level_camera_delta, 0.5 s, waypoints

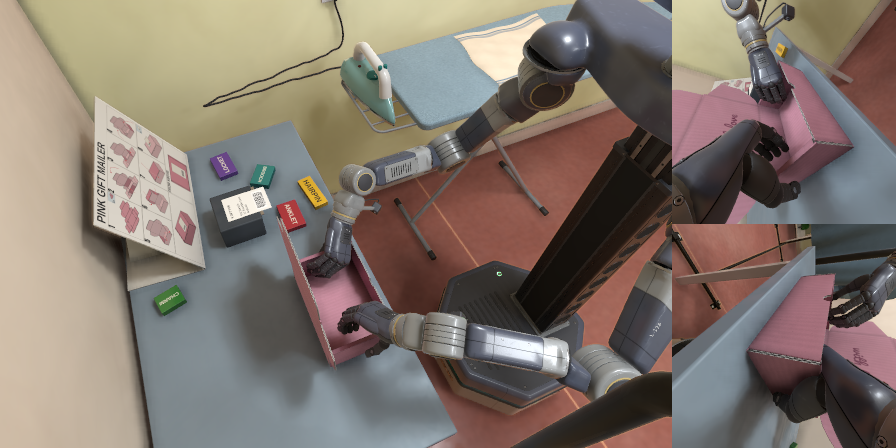R -75 934 535, -69 70 -18, 30 6 -95, 4, tips 15 35 123, 21 54 124, 4 55 124, -13 54 122, -27 54 109. L 25 884 335, -42 89 -19, 49 4 -87, 45, tips 15 -16 125, 21 -76 126, 3 -76 125, -12 -76 122, -28 -79 109. Base. Camera 954, -3 81 58, 100 3 0

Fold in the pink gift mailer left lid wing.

R499507500499501502496t504531485i499484492m500492496r501494498l500499500 L514463499529493474507t500503500i500496500m501495501r500495500l500496500 B500500500
